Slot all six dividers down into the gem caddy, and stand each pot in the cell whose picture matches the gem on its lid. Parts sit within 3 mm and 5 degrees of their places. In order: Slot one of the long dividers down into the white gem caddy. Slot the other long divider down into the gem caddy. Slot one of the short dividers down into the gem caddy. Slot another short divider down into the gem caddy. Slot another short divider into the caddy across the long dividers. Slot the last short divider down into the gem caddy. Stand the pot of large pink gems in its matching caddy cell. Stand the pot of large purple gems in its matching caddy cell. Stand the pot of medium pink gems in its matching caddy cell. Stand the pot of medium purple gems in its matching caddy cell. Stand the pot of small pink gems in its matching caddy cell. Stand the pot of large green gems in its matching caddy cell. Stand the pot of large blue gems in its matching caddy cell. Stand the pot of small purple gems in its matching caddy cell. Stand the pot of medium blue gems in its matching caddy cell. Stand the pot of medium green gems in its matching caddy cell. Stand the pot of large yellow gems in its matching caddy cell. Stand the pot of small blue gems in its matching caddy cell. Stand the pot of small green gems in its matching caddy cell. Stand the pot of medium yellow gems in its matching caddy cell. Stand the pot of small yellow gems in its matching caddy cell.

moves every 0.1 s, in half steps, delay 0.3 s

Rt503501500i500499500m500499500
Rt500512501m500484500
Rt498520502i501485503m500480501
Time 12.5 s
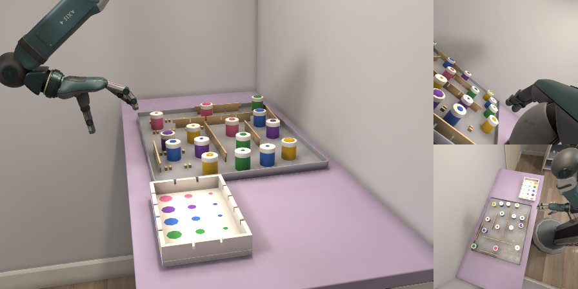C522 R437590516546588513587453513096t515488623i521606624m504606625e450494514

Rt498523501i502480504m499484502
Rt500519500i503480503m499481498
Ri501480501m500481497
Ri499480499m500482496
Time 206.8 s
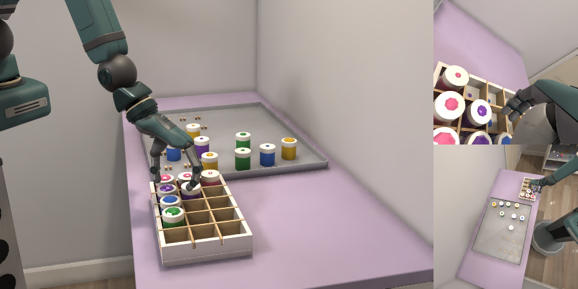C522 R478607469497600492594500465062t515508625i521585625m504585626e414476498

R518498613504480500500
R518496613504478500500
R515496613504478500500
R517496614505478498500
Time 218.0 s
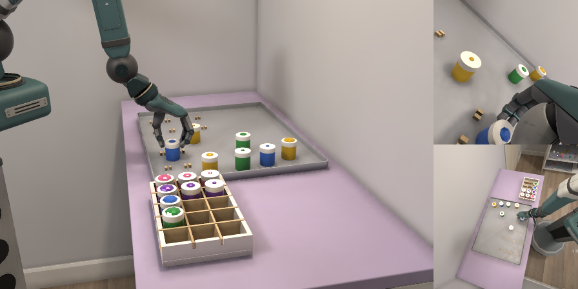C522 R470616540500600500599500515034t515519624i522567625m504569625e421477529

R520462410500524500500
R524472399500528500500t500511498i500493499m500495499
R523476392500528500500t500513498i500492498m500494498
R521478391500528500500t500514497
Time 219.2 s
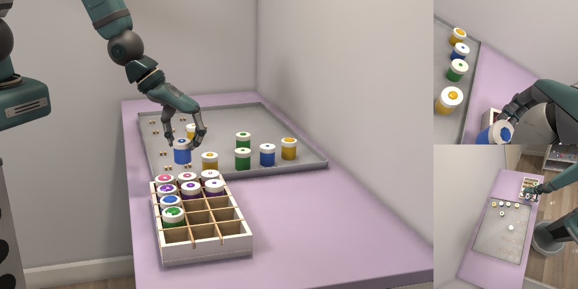C522 R481598490500600501595501469033t515520624i521567625m504569625e409470508

R518490396500518500500
R516504408500516500500
R510522437498510499500
R504532468498504499500
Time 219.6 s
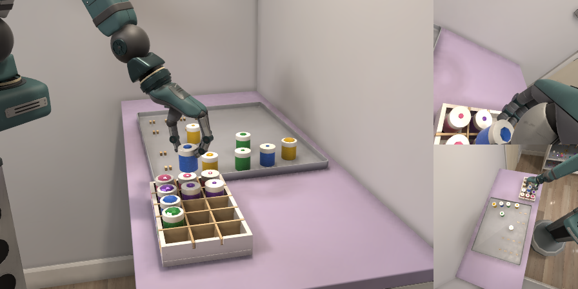C522 R486594469500600500590500456033t515520624i521567625m504569625e410472501

R500524488
hold
hold
hold
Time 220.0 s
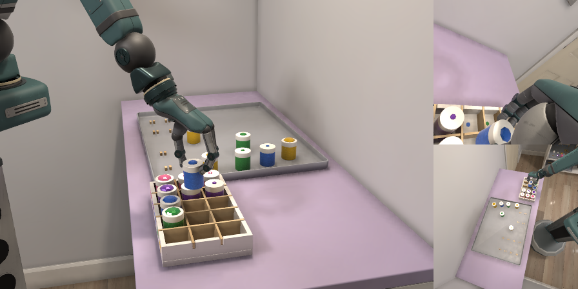C522 R488598458500600500587500450033t515520624i521567625m504569625e414476496

R500518500
R502536501
R502548501
R502548501
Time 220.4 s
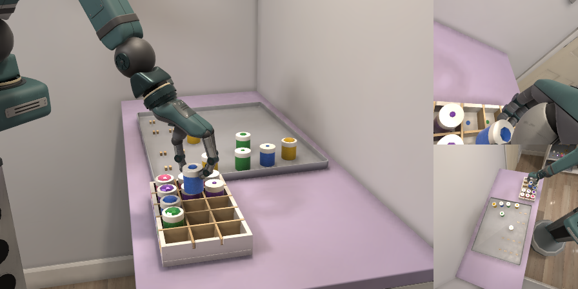C522 R488599458500600500587500450033t515520624i521567625m504569625e414477495

R499548502
R500544500
R500534500
R498524499
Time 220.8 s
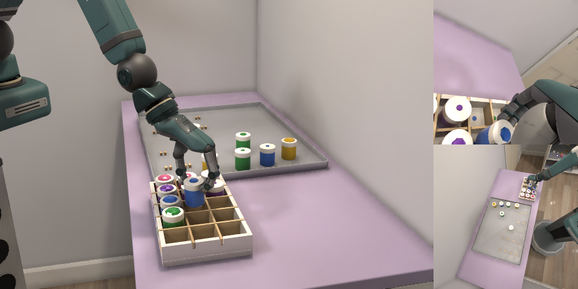C522 R488608458500600500587500451033t515520624i521567625m504569625e420482492

R498512499
R500504500
hold
hold
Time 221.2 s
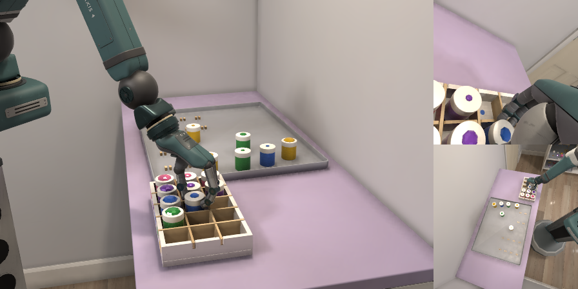C522 R488615458500600500587500451033t515520624i521567625m504569625e423486491

R499504502t501510499i500494499m501495499
Rt500504500i500498500m500498500
R499502502t500499500i500501500m500501500
R499496502t500497500i500503500m500503500
R499474502t500495500i500505500m500505500
R503452511500498500500t500486499i500519499m500516499
R513456546500490500500t500490500i500516500m500514500
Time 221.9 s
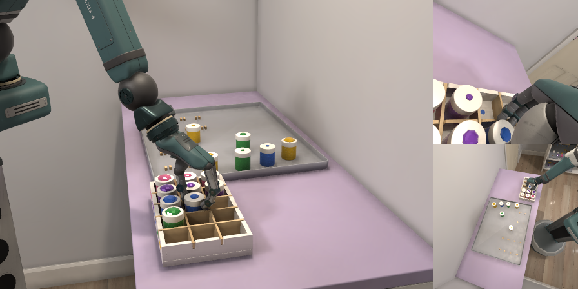C522 R488614458500600500587500451036t515518625i521568626m504570625e423485491

R524476584500482500500t500495500i500511500
R534492608500476500500m500503500
R536496613500474500500
R535496615502474501500
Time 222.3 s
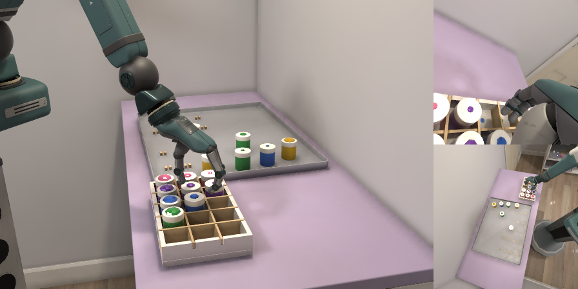C522 R490607466500600500590500456063t515507624i521585626m504585625e420480496

R535496615502476501500
R537496616500476500500
R536496618501474498500
R536496618500476500500
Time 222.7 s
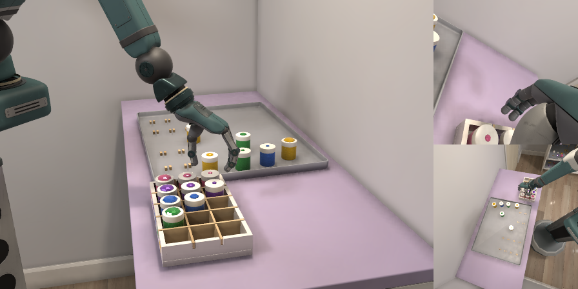C522 R497606488500600500596500473062t515508625i521585626m504585625e422480506

R536498618502476501500
R536498618502476501500
R535496620501476498500
R533496619501478498500
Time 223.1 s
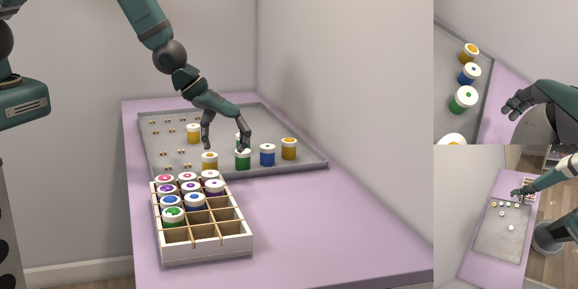C522 R504606511500600500600500490062t515508625i521585626m504585625e425480515

R534496617501478498500
R534498612500480500500
R531500606500480500500
R519512577500486500500
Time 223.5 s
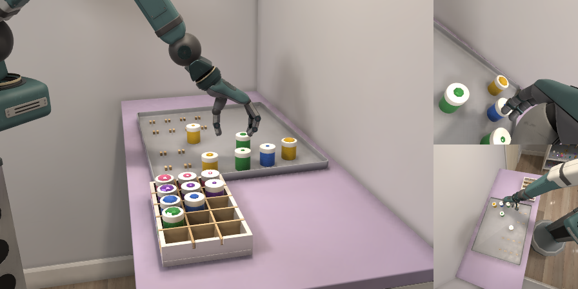C522 R511605534500600500600500507062t515508625i521585626m504585625e428483525

R511522547
R505520521503498499500
hold
R499502502
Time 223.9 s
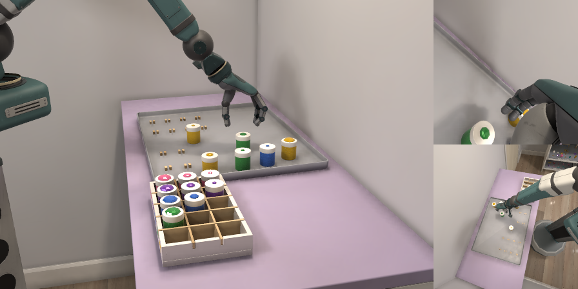C522 R516607550499600500599501517062t515508625i521585626m504585625e432487532

R498500499500500500500
R500502500t500505500i500496500m500495500
R502512501
R501526503i500496500m500495500
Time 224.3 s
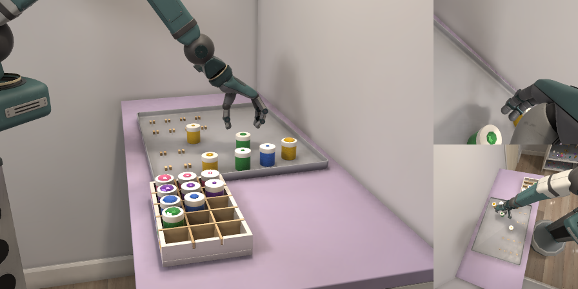C522 R516608551500600500599500517062t515508625i521585626m504585625e432488532

R499534502t500504500i500495500m500495500
R499534502t500504500i500495500m500495500
R500526500t500504500i500495500m500495500
R500516500t500504500i500494500m500495500
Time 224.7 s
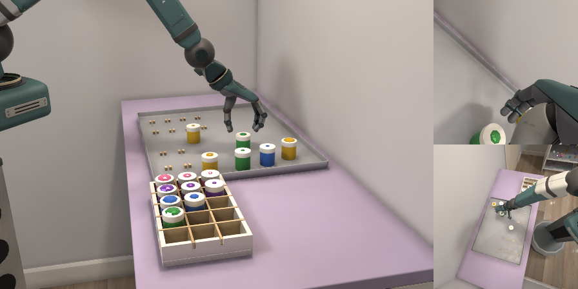C522 R516613551500600500599500517052t515513625i521580626m504580625e434491533

R500508500t500504500i500494500m500495500
Rt500504500i500494500m500495500
Rt500504500i500494500m500495500
Rt500505500i500494500m500498500
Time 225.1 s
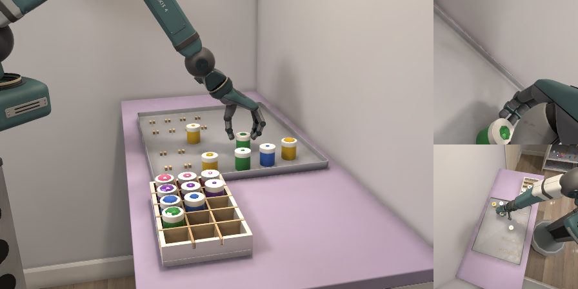C522 R516616551500600500599500517040t515518625i521573626m504573625e436493533

Rt500501500i500498500
Rt500506499i500496499m500498499
Rt501511498i499494498m500496499
hold
